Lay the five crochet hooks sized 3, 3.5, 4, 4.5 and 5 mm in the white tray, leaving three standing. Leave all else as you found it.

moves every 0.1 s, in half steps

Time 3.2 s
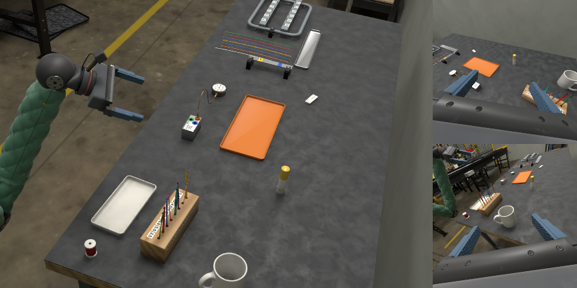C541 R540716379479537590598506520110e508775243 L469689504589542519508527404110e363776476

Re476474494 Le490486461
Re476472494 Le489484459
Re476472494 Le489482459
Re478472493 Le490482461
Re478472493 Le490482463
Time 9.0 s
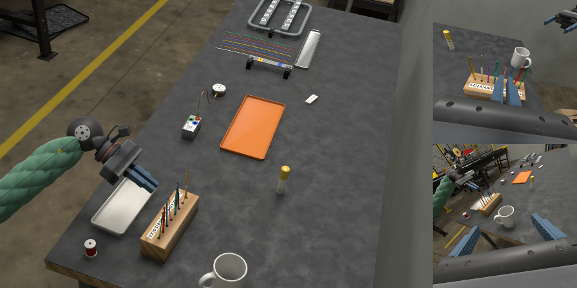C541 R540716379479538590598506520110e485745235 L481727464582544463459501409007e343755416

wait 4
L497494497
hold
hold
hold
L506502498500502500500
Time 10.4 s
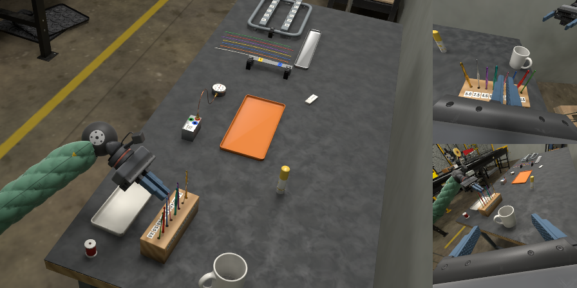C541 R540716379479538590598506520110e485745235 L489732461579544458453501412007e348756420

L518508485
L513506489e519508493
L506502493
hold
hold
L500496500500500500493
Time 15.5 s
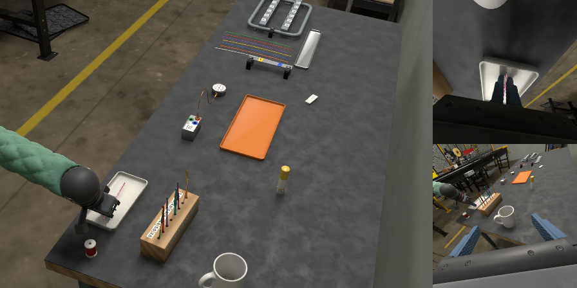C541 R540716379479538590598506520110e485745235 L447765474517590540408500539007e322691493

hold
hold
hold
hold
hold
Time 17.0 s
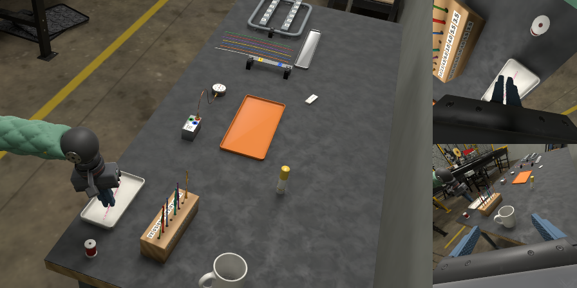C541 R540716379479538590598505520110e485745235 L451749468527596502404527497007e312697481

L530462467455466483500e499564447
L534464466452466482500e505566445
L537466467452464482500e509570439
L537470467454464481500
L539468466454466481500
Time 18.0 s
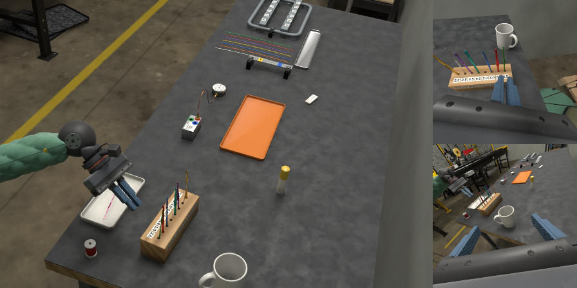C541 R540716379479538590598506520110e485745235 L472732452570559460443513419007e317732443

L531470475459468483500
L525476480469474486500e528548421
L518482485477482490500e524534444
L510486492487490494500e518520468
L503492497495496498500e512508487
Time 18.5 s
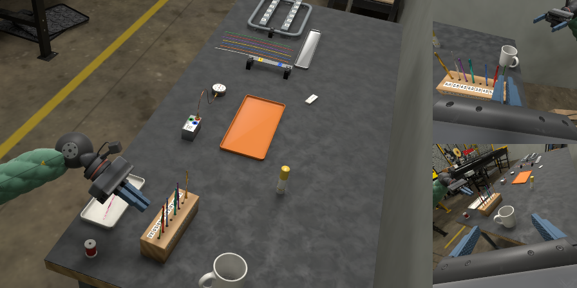C541 R540716379479538590598505520110e485745235 L478727448582543462459498409007e322743424

Le506504498
hold
hold
L504502494500498500500
L514506491500494500500
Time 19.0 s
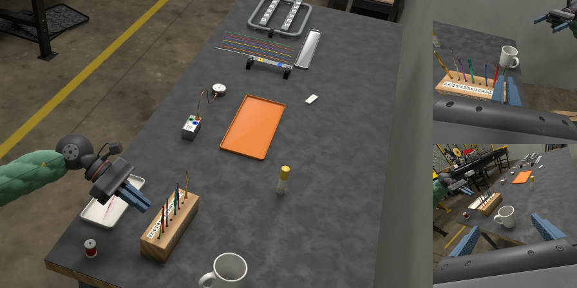C541 R540716379479538590598506520110e485745235 L478728448582543463460498408007e322743423

L525512488500492500500
L535518485500490500500
L533518485500492500500
L525512486
L520508490
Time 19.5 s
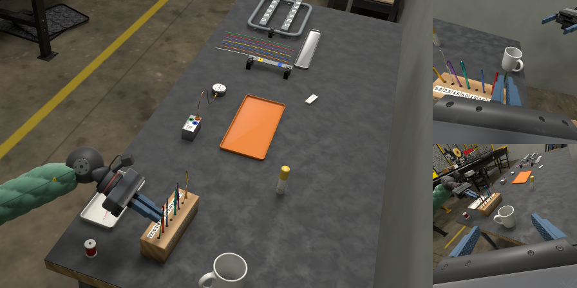C541 R540716379479537590598506520110e485745235 L487732444584543468466497406007e328748418

L514506492
hold
L501498497
L499498498500500500493
hold
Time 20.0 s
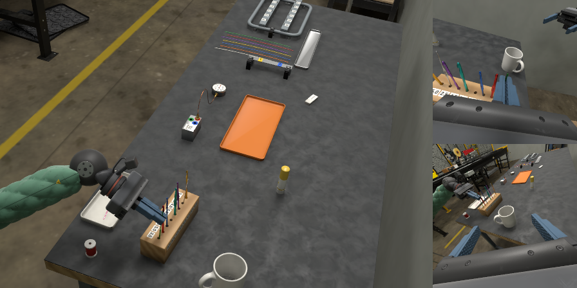C541 R540716379479538590598506520110e485745235 L488733444584543468466497406002e330749418

hold
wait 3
L499484498
L499466498
L500444500
L500426500
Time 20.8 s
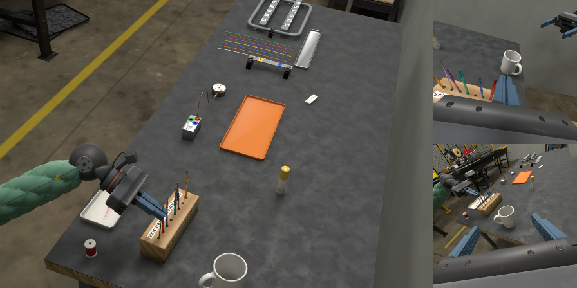C541 R540716379479538590598506520110e485745235 L489727444584543468466497406002e332749421

L500424500e533506537
L497434499
L488444502507506502500
L473456508515514507500
L459482516524522512500
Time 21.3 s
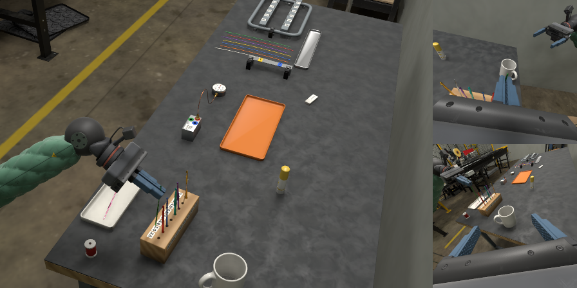C541 R540716379479537590598506520110e485745235 L486711445582547467461502408002e335747435

L448510522529528515500
L442530526536534516500
L439544532542538520500
L438552534545540522500
L437556537547542523500e463420582
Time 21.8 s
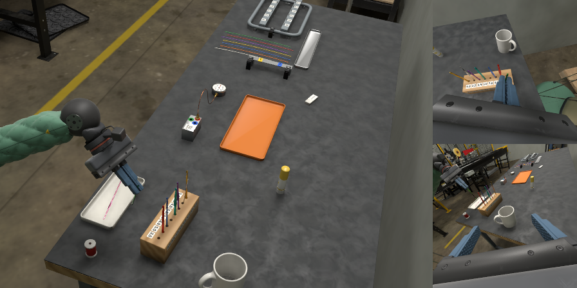C541 R540716379479538590598505520110e485745235 L471720453560571465433522430002e322727458

L439556538545540524500
L438554540545540524500
L436556541547542523500
L436556541547542523500
L441552542547540523500
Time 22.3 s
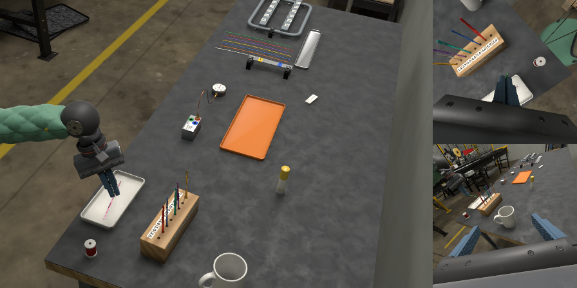C541 R540716379479538590598506520110e485745235 L454736465532593483408527473002e312705475

L440552544547540523500
L443554541547540523500
L448556539547540523500
L460552530542536520500
L472548521534530517500e522460541
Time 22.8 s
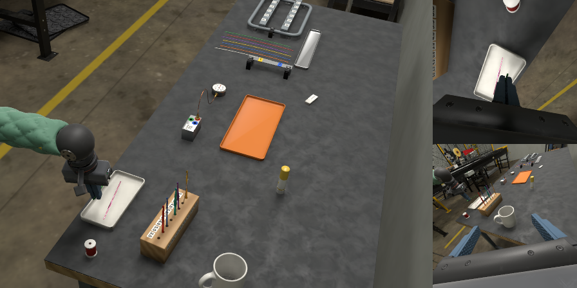C541 R540716379479538590598505520110e485745235 L441750475513598513402511514002e311685488

L483534513524522512500e521480528
L493520505515512505500e519490521
L497508499507506502500e514496514
Le508500505
hold
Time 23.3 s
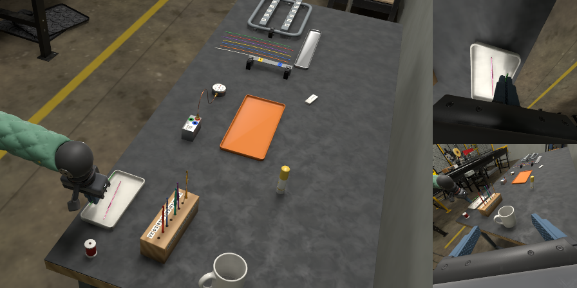C541 R540716379479538590598506520110e485745235 L439758478509596528405500530002e314682492

hold
hold
hold
L499504498
L499512498
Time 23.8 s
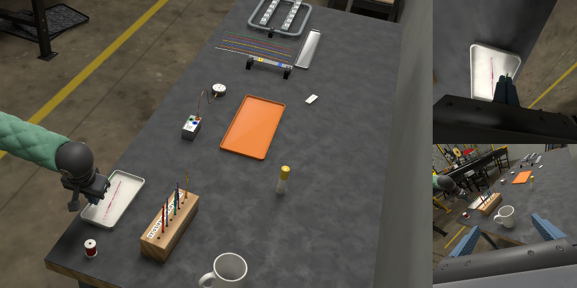C541 R540716379479538590598506520110e485745235 L439759478509596528404500530002e314682492

L500520500
L500522500
L501520497
L501514497500500500511
L499506498
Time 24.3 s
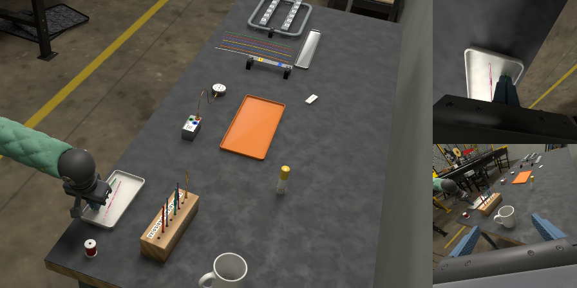C541 R540716379479538590598506520110e485745235 L439764478509596528404500530004e315684492

hold
hold
hold
hold
L499484498499498498500
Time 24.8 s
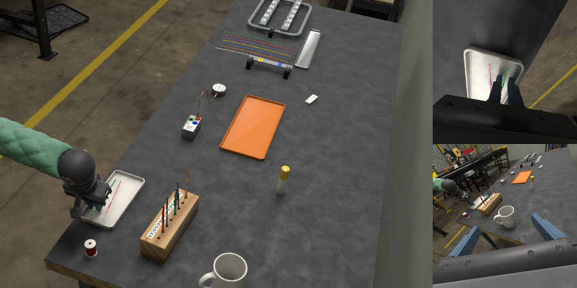C541 R540716379479538590598506520110e485745235 L439764478509596527404500529013e315684492

L499470496495494498500e494502496
L503456490478482491500e479510478
L510446486462470484500e467526459
L517442483455464483500e473540452
L526444479452462482500
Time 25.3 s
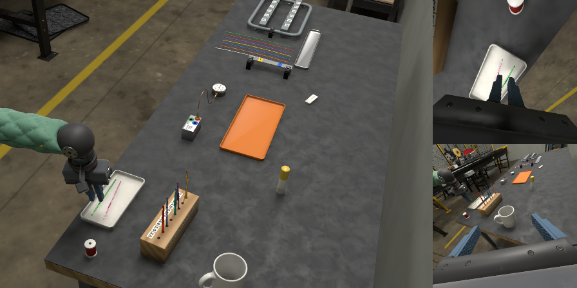C541 R540715378479538590598505520110e485745235 L442752475516599502401516504013e308689484

L540448476452462482500
L546458474452462482500
L552462474454462481500
L554464473454462481500
L556464472452462482500
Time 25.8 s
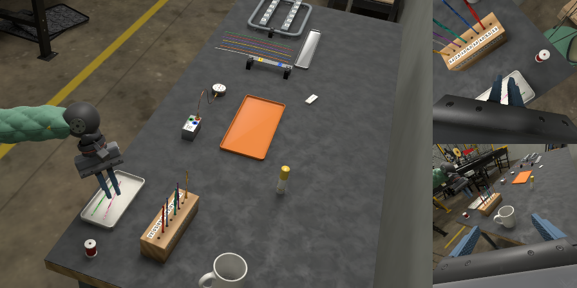C541 R540716379479538590598506520110e485745235 L454742470535589472410524464013e310706471

L557464474454462481500
L559464475454462479500
L557464476452462480500
L556462479454464481500
L554462479454464481500e541578422
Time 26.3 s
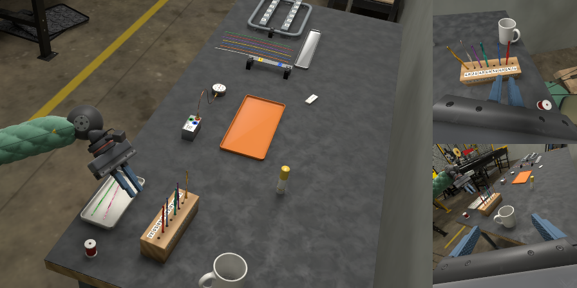C541 R540716379479538590598506520110e485745235 L472732463565561454436511424013e317726455

L549468482459466483500
L537474486467472487500
L526480490477482490500
L515486494486490492500
L506492498495494498500
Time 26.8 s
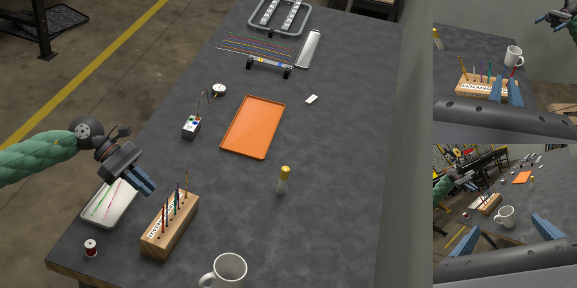C541 R540716379479538590598506520110e485745235 L480727461578543455452497412013e324739440

L501496497
hold
hold
L504500494
L514506491
L524512484
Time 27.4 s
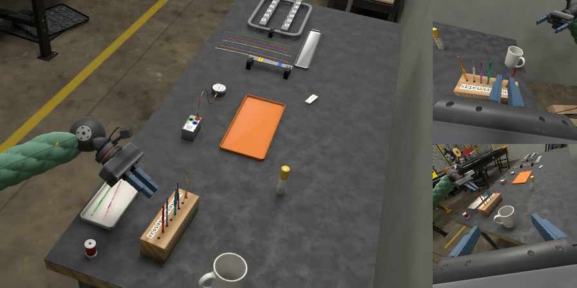C541 R540716379479538590598505520110e485745235 L481727460579543456453496412013e326740440

L533518479
L531516480
L526512484
L518508487
L513506489
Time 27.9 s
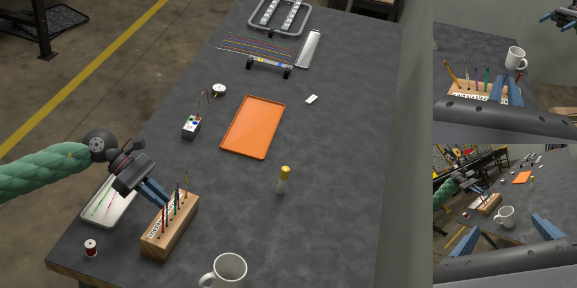C541 R540716379479538590598506520110e485745235 L489732456579543456453496412013e331743439

hold
L500498496
L499496498500500500487
hold
hold
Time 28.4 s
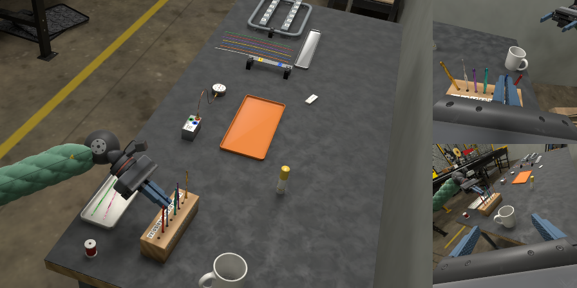C541 R540716379479538590598506520110e485745235 L490733455579543456453496412003e332743439

hold
hold
L499498496
hold
hold
hold
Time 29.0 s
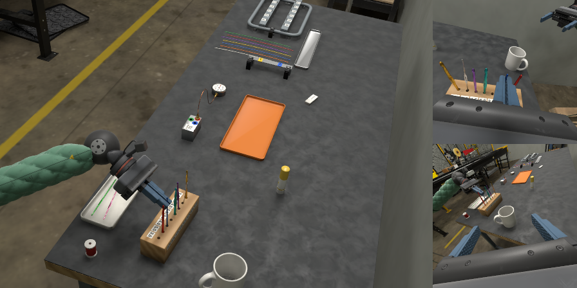C541 R540716379479538590598506520110e485745235 L490733455579543456453496412002e332743439

L499484498
L499468498
L497444499e517498523
L497428499
L497428499
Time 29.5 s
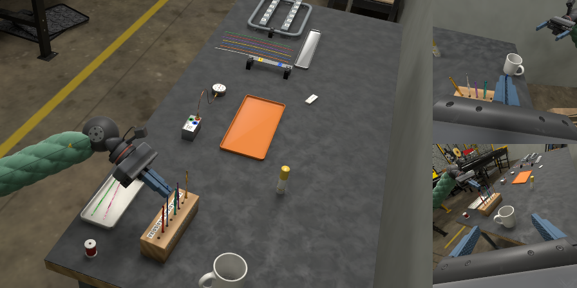C541 R540716379479538590598506520110e485745235 L490721455579543456453496412002e334742444

L496434500502502499500
L487442505507506502500
L475456507515512507500
L462480512526518512500
L449506517535524514500
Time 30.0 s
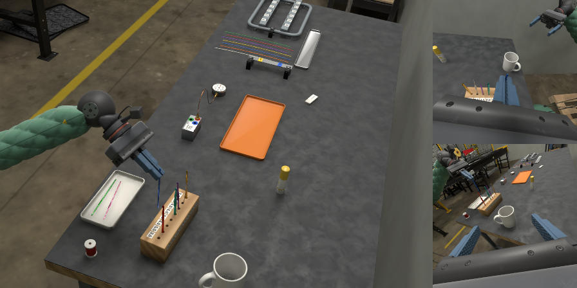C541 R540716379479538590598506520110e485745235 L484711458571555456444506417002e333734458

L442530517541530517500
L440544516544532520500e466432562
L438554517549534522500
L439558519552536523500
L439558521551534521500
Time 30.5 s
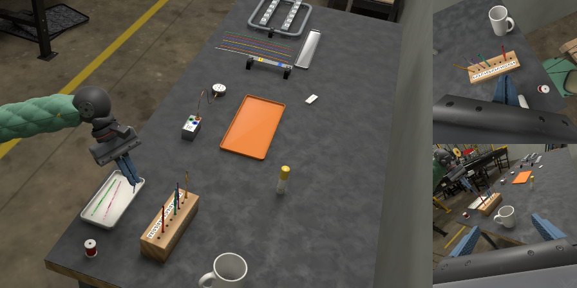C541 R540716379479538590598506520110e485745235 L468725464546583468419524446002e322715474

L441558520549534522500
L441556520549534522500
L442554522551534521500
L443554524551534521500
L443554524552536523500
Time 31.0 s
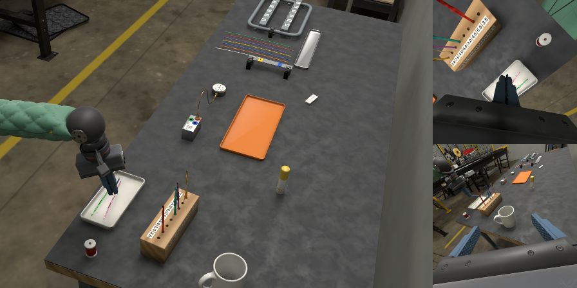C541 R540716379479538590598506520110e485745235 L454739470524597497404523483002e316695486

L446556522552536523500
L455556521549534522500e520448546
L466552517543530518500e529460543
L475544514537524514500e533472537
L486530508526516512500e532488528
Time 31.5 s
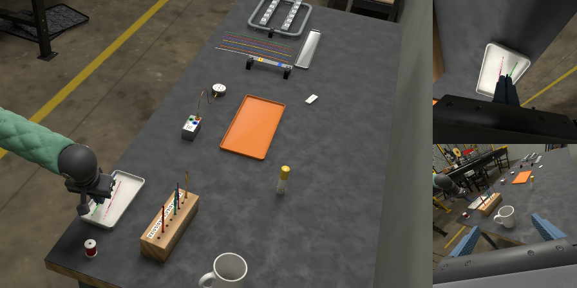C541 R540716379479538590598506520110e485745235 L443756476510593535402503520002e320681497

L493516503515510507500
L497506499
L499500496503502501500
hold
hold
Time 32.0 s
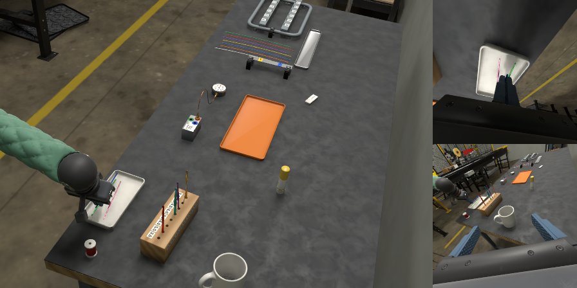C541 R540716379479538590598505520110e485745235 L442757476509591540403500524002e323680499

L499504498
L499512498
L499520498
L501522497
L502518499
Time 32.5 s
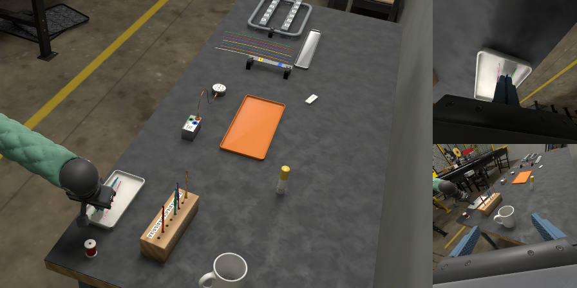C541 R540716379479538590598506520110e485745235 L443762476509591539403499524002e323683498

L499514498500500500510
L499506498499500498507
hold
L497496497500500500500
hold
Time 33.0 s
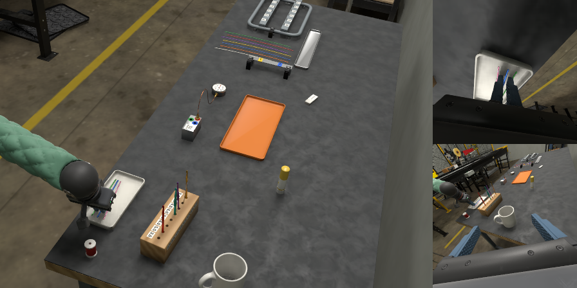C541 R540716379479538590598505520110e485745235 L443764476510592539403500524008e323684498

L499498498
hold
hold
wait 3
L499484496497498499500
L499470496492494497500e493494498
